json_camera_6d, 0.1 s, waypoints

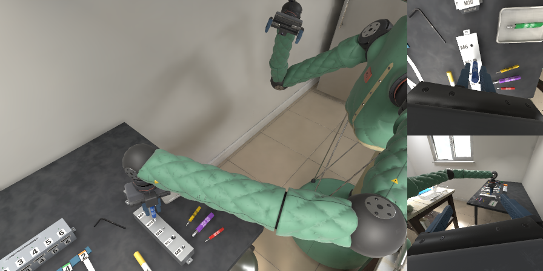R 298 -383 1052, -36 69 -63, -92 -39 10, 110. L -150 216 816, 1 73 68, 93 -26 27, 22. Camera 798, -1 -74 -68
{"right": {"position": [0.298, -0.383, 1.052], "rotation": [0.177, -0.617, -0.767, -0.916, -0.387, 0.100], "gripper": 0.110}, "left": {"position": [-0.150, 0.216, 0.816], "rotation": [-0.375, -0.628, 0.682, 0.927, -0.259, 0.271], "gripper": 0.022}}

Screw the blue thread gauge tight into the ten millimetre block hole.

{"right": {"position": [0.298, -0.383, 1.052], "rotation": [0.178, -0.617, -0.766, -0.916, -0.388, 0.100], "gripper": 0.110}, "left": {"position": [-0.150, 0.216, 0.816], "rotation": [-0.369, -0.629, 0.684, 0.929, -0.254, 0.268], "gripper": 0.008}}
